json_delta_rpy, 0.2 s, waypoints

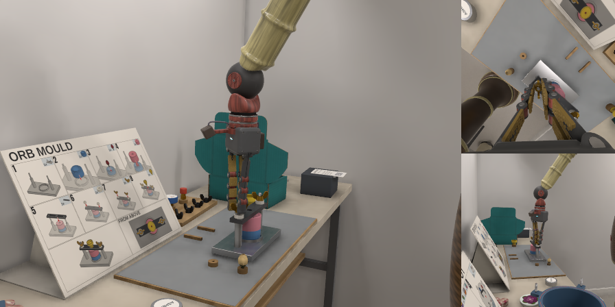R 622 202 951, 1 0 -100, 96 -26 1, 15. Camera -197 811 1259, 80 -57 -19, -57 -82 4

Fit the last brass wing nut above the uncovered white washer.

{"arm": {"position": {"x": 0.9, "y": -1.0, "z": -1.0}, "rotation": {"roll": 0.2, "pitch": 0.0, "yaw": -24.6}, "grip": 0.23}}
